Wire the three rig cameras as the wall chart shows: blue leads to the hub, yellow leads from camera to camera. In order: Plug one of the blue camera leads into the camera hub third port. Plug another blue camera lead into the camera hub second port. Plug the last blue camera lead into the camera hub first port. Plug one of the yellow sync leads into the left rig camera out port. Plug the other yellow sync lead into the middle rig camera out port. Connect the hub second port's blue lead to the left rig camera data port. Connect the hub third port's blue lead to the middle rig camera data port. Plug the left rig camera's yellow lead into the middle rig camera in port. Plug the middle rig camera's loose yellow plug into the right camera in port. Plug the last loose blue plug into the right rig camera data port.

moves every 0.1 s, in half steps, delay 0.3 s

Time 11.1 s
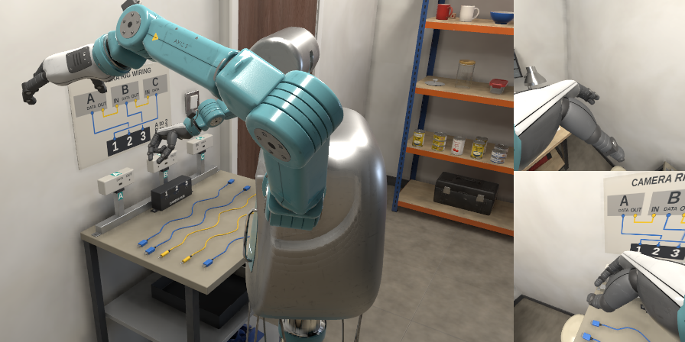C523 R426644597462572442416499554011t515528624i515564625m506544574e531598643 L421555460464564568589501545096t515512623i521394624m504394625e515546395

R484604518507496496500i500501500
R487606515507494496500
R490606514507494496500
R492606512505494497500
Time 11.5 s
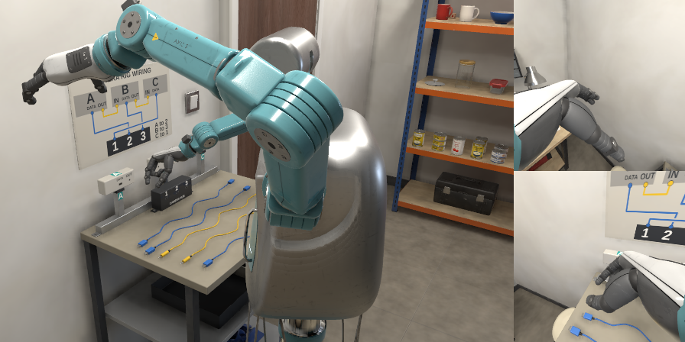C523 R423667602467576444413499550015t515526624i515568625m506544574e527612642 L421555460464564568589501545096t515512623i521394624m504394625e515546395

R497606510505496495500
R500602506507496496500
R501580504
R501554504
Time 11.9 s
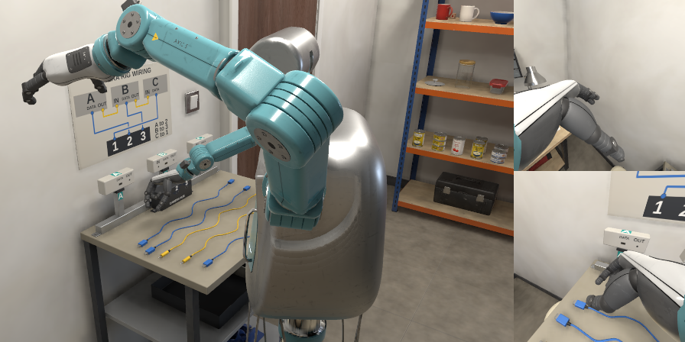C523 R421689604472579446411500545015t515526624i515568625m506544574e523625638 L421555460464564568589501545096t515512623i521394624m504394625e515546395

R501528502
hold
hold
hold
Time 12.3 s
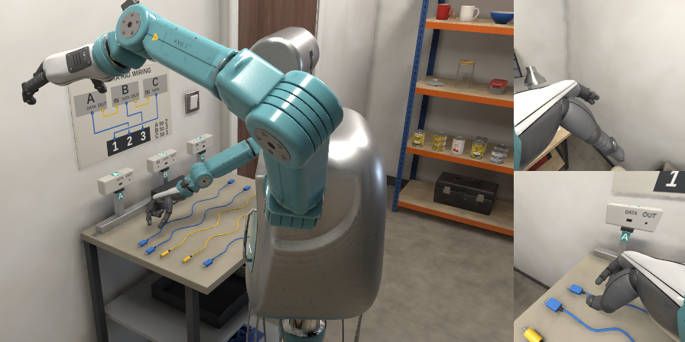C523 R422704605474581447410500544015t515526624i515568625m506544574e520634634 L421555460464564568589501545096t515512623i521394624m504394625e515546395

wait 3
R490502491
R479504478
R469508464500502500500
R464514457500504500500
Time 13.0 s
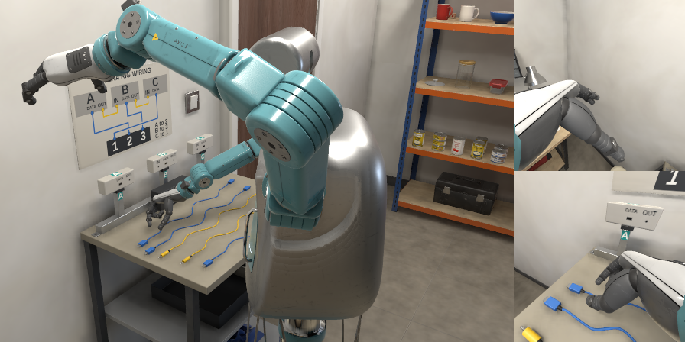C523 R422705605474581448410500544015t515526624i515568625m506544574e520635634 L421555460464564568589501545096t515512623i521394624m504394625e515546395

R471532463
R479546478500502500500
R491540489
R497520497
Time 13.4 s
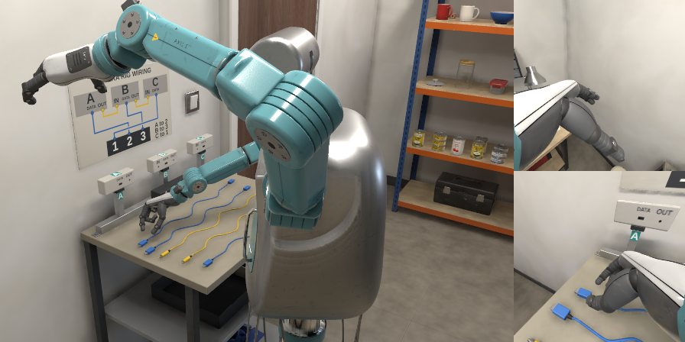C523 R416707599474581448411500545015t515526624i515568625m506544574e516641629 L421555460464564568589501545096t515512623i521394624m504394625e515546395

R500506500
hold
hold
hold
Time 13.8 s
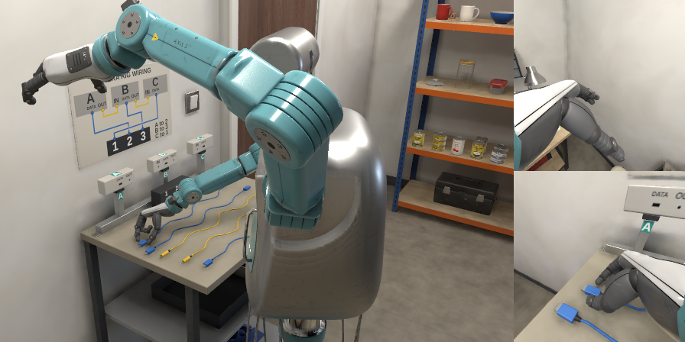C523 R413714596473581448411500546015t515526624i515568625m506544574e513647625 L421555460464564568589501545096t515512623i521394624m504394625e515546395

R500504500
R500506500
hold
hold
hold
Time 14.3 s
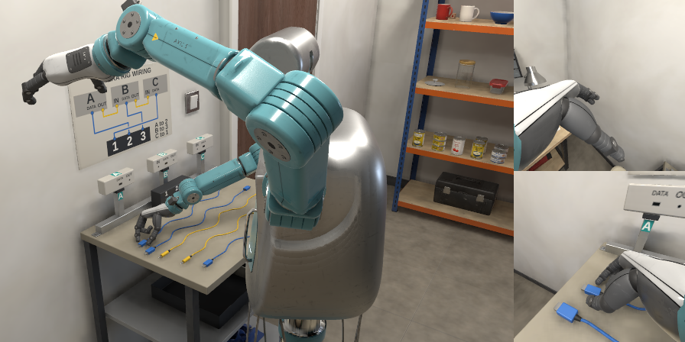C523 R413714596473581448411500546015t515526624i515568625m506544574e513647624 L421555460464564568589501545096t515512623i521394624m504394625e515546395

Rt499504500i500496500
hold
Ri500495500
Rt499504500i500495500
Rt499504500i500495500
Rt499504500i500495500
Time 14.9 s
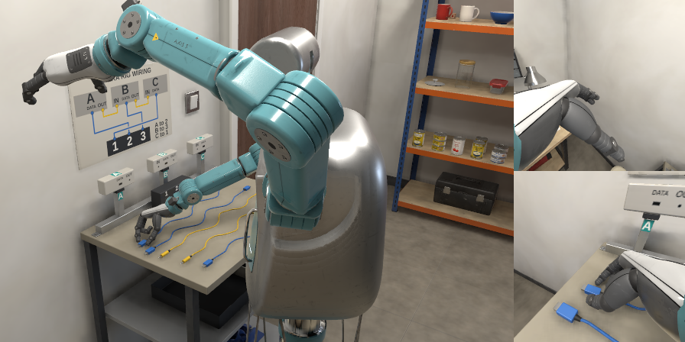C523 R413714596473581448411500546012t516528624i515566625m506544574e513647624 L421555460464564568589501545096t515512623i521394624m504394625e515546395

Rt499504500i500494500
Rt500505498i501493498
Rt501518494i503482493m500500497
Rt503529488i506472486
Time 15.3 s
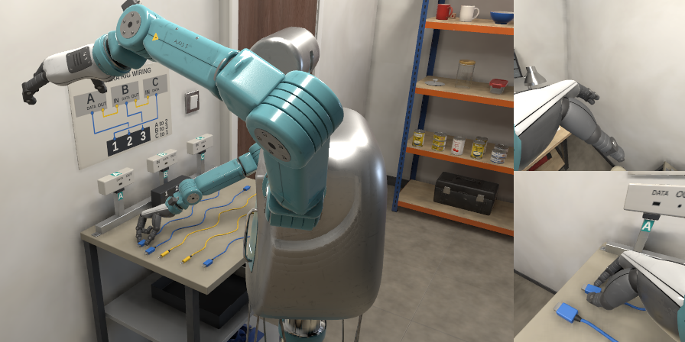C523 R413714596473581448411500546007t516531625i515561626m506544574e513647624 L421555460464564568589501545096t515512623i521394624m504394625e515546395

Rt503532485i506471484m500500497
Rt503533485i506470484m500500497
Rm500500497
Rt503532486m500500497
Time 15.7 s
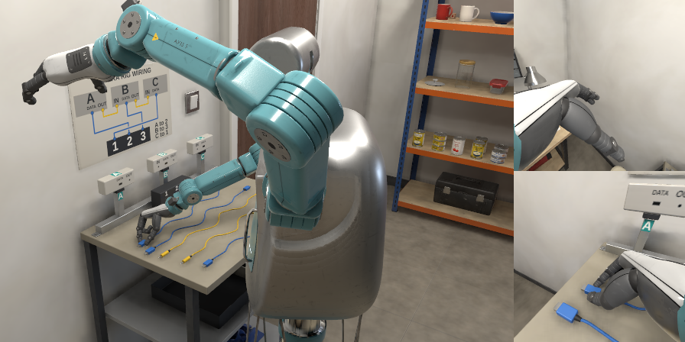C523 R413714596473581448411500546004t516532624i516558625m506544572e513647624 L421555460464564568589501545096t515512623i521394624m504394625e515546395

Rm500500497
R499500502
R503484505500502500500m500500497
R506462510500506500500t502529487i505472486m500500497
R510444517500518500500t501523492i503479491m500500497e531490517
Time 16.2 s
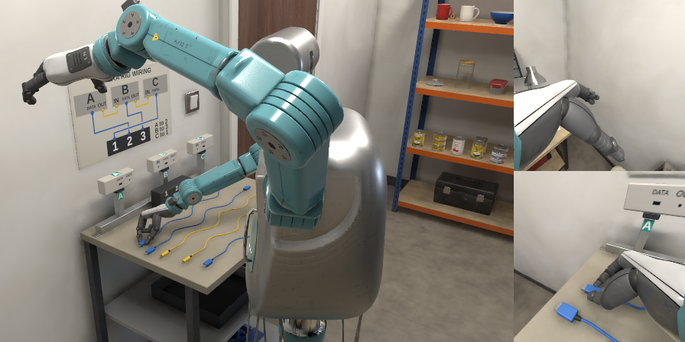C523 R413714596473581448411500546003t516533624i516558625m506544568e513647624 L421555460464564568589501545096t515512623i521394624m504394625e515546395

R515436527500530500500t501515495i502486495m500500497
R524440540500538500500m500501498
R530450548500540500500t508516495i494482492
R536466556500538500500t509521493i501478490
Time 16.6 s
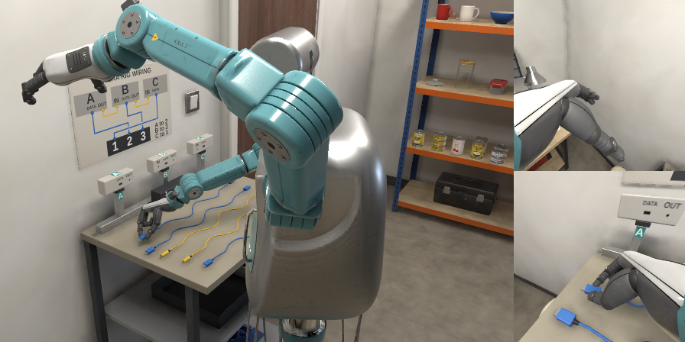C523 R414708598470581450414500551003t515533624i521558626m506544564e516645627 L421555460465564568589501545096t515512623i521394624m504394625e515546395

R539478559500538500500t507525491i502476489
R541488561500538500500t506528488i504473487
R543496562501538498500t504531486i506471485
R543500562501538498500t503532485i506469484
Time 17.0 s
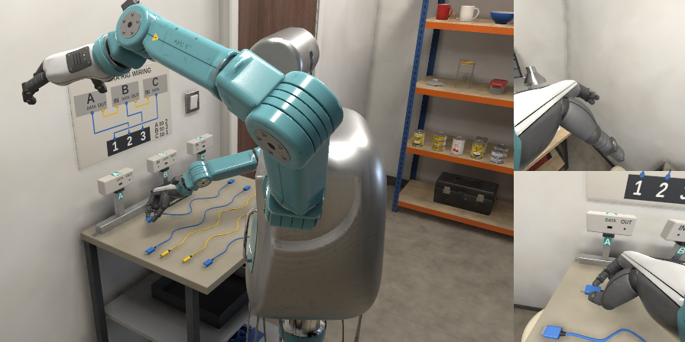C523 R420697608458581460431500573004t515533624i517558626m506545562e526645629 L421555460465564568589501545096t515512623i521394624m504394625e515546395

R542500564502540501500e530500496
R543500562502540501500
R543500562501538498500
R541502561501538498500
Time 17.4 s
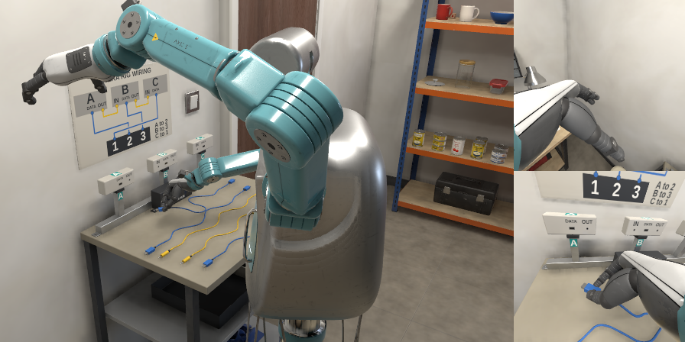C523 R428695621449581473454501589003t519533624i516558625m506545562e535644629 L421555460465564568589501545096t515512623i521394624m504394625e515547395

R540502563500538500500
R541502561500540500500e514506494
R541502561501540498500t501528488i506471486
R538500563502538499500t500529487i506470485
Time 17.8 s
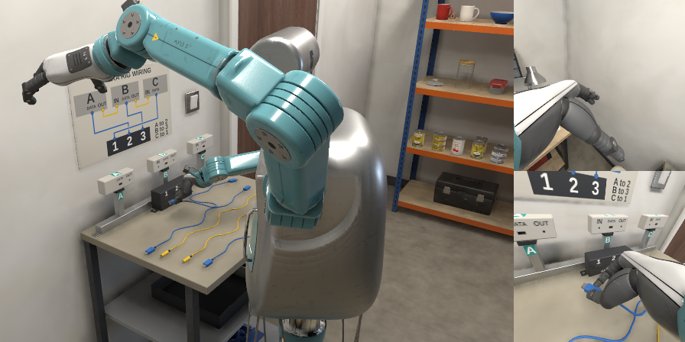C523 R437695635443582488481500598003t519534624i516558625m506545562e540645628 L421555460464564568589501545096t515512623i521394624m504394625e515546395

R538504565501538498500t499523491i504476489
R533508566500540500500t499519493i504480492
R527510568500540500500t499514495i502485494e483514493
R516518569502538499500t501516495i500483493e467516493
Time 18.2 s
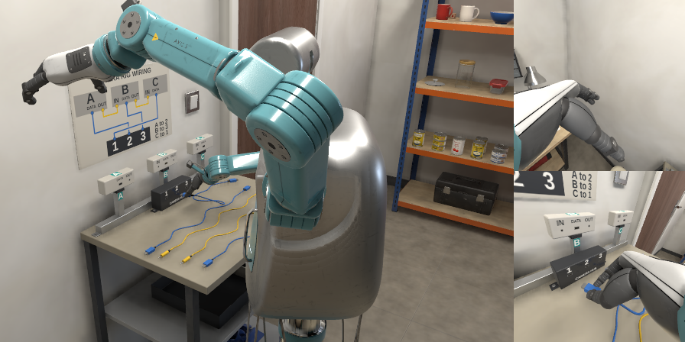C523 R446695649443582505509500600003t519534624i516559625m506545562e543646626 L421555460465564568589501545096t515512623i521394624m504394625e515546395

R503524569502538499500t502514496i499484494e451522488
R485532567500536500500t503516495i501483493e432526483
R472532563500530500500t503520493i502480492
R471522544t504524491i504477490
